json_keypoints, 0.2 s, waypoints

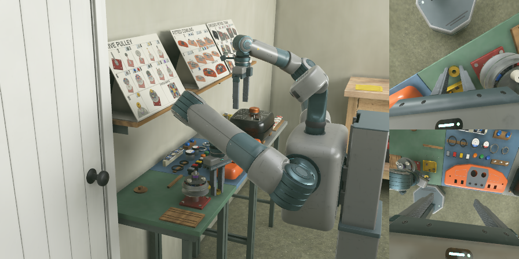R 432 -404 1154, 0 0 -100, 0 -100 0, 128. L 454 -183 816, 0 0 -100, 38 93 0, 32. Camera -115 1371 1632, 38 -87 -31, -92 -40 0
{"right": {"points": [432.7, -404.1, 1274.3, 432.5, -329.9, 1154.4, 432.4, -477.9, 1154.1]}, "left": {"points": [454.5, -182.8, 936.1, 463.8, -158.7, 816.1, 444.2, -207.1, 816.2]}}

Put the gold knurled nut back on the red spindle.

{"right": {"points": [432.5, -403.7, 1274.4, 432.4, -329.6, 1154.5, 432.3, -477.6, 1154.4]}, "left": {"points": [458.0, -175.7, 975.2, 461.8, -154.6, 855.3, 454.1, -196.2, 855.2]}}
